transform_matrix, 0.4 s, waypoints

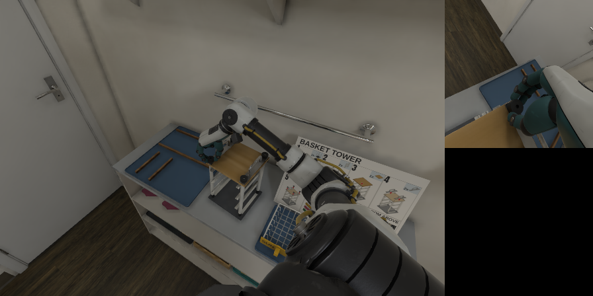R 456 -383 254, 0 0 -100, 72 70 -1, 18, tips 15 31 124, 24 63 125, 7 65 125, -10 40 61, -21 40 55. Base. Head -43 43. Camera 51 -62 786, 53 -50 -68, -68 -73 0
matrix: -0.698 0.716 -0.004 0.456 0.716 0.698 -0.003 -0.383 0.001 -0.005 -1.000 0.254; gripper: 0.018; thumb: 0.015 0.031 0.124; index: 0.024 0.063 0.125; middle: 0.007 0.065 0.125; ring: -0.010 0.040 0.061; little: -0.021 0.040 0.055
base: 0.000 0.000 0.000
head: -0.751 0.750

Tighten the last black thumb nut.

matrix: 0.006 1.000 -0.001 0.457 1.000 -0.006 -0.005 -0.383 -0.005 -0.001 -1.000 0.254; gripper: 0.003; thumb: 0.016 0.045 0.120; index: 0.022 0.057 0.123; middle: 0.006 0.058 0.122; ring: -0.010 0.041 0.058; little: -0.021 0.041 0.052
head: -0.749 0.748
